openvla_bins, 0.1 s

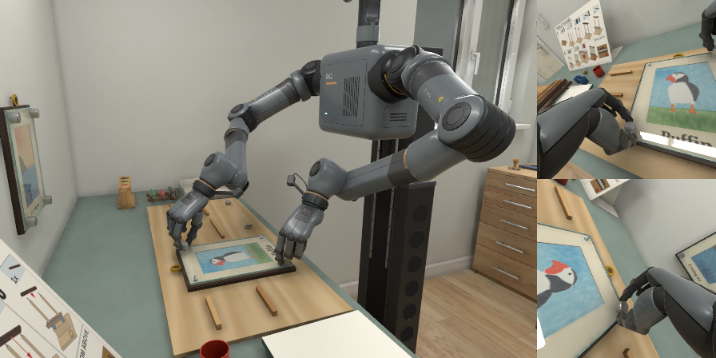R -225 167 929, -19 93 30, -63 12 -77, 8, tips 16 30 123, 25 64 125, 6 44 66, -13 41 59. L 45 190 851, -16 92 36, 49 -24 84, 8, tips 17 -29 124, 25 -64 125, 6 -44 67, -13 -41 60. Base. Camera 425, 0 -97 -23

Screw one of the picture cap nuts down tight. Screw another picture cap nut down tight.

128 129 130 117 167 124 0 128 128 128 128 128 128 128 128 128 128 128 128 127 128 128 112 166 127 0 128 128 128 128 128 128 128 128 128 128 128 128 128 128 128
